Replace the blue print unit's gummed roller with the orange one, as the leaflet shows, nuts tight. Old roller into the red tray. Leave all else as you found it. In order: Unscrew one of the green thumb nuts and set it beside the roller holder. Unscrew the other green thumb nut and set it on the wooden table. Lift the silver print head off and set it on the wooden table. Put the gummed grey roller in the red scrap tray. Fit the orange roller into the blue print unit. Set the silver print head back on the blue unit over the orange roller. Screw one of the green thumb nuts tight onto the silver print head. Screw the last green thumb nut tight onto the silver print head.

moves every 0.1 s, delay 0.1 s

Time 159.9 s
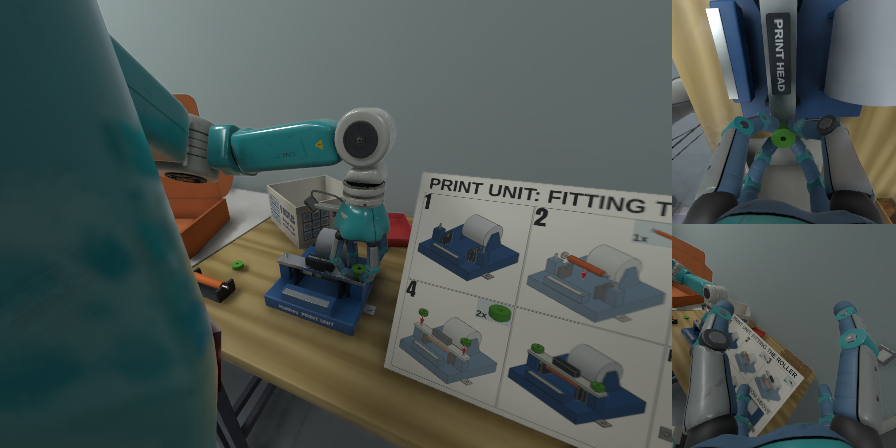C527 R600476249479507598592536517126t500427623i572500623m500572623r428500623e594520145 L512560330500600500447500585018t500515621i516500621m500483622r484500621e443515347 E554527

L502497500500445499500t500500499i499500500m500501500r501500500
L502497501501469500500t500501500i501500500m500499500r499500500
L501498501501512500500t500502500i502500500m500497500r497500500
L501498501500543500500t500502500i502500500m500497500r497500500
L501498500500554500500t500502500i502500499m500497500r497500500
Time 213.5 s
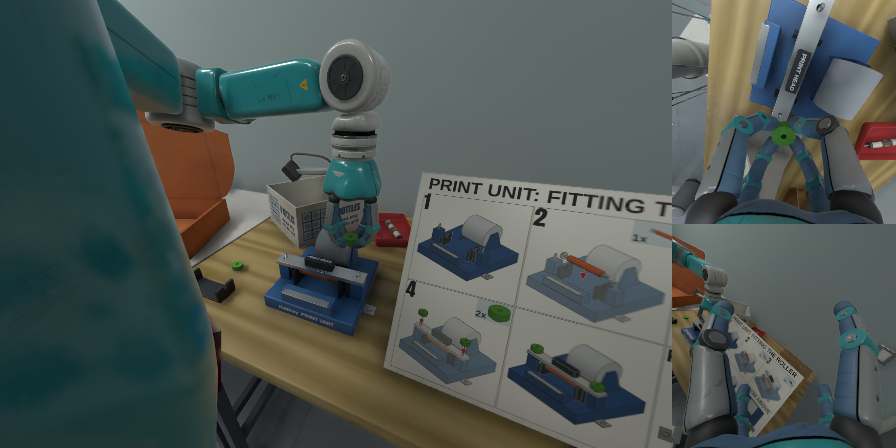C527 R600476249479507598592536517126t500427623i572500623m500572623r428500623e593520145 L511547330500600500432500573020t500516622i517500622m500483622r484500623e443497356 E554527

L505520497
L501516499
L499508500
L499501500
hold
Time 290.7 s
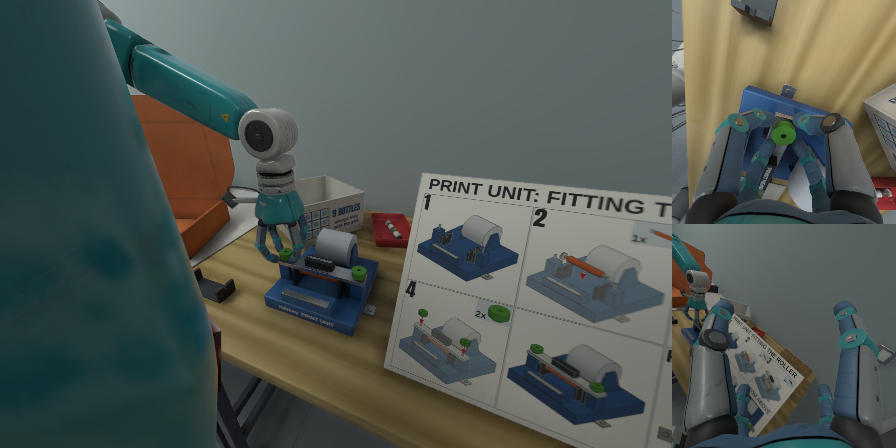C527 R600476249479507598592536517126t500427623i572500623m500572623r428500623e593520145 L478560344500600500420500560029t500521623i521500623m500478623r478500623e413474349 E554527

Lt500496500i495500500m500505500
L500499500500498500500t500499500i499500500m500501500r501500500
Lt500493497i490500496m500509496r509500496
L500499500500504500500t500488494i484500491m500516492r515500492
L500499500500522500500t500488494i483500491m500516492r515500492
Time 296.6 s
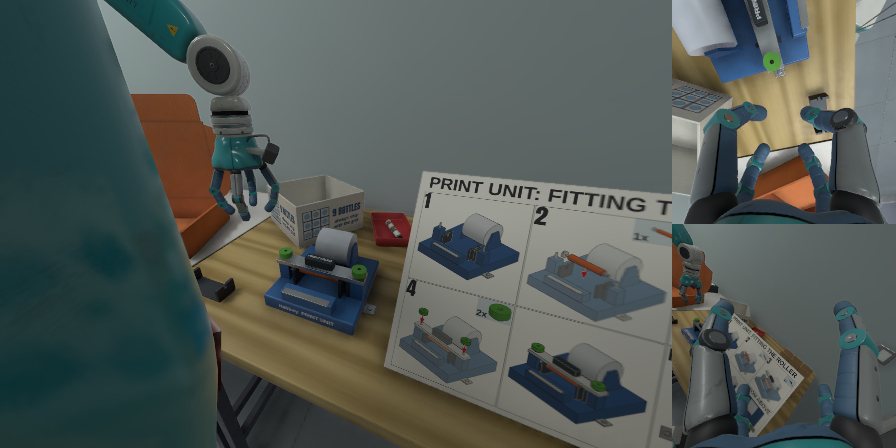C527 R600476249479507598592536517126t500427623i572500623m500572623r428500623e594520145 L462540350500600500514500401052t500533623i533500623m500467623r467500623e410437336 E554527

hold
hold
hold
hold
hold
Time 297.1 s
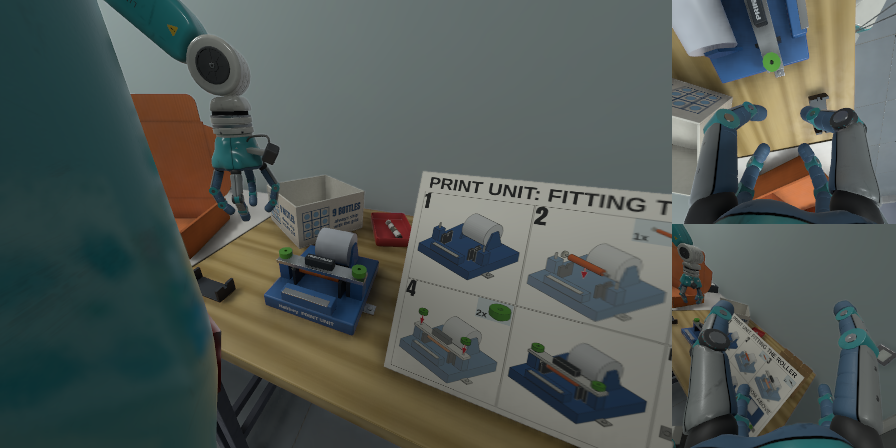C527 R600476249479507598592536517126t500427623i572500623m500572623r428500623e594520145 L462540350500600500514500401052t500533623i533500623m500467623r467500623e410437336 E554527

done
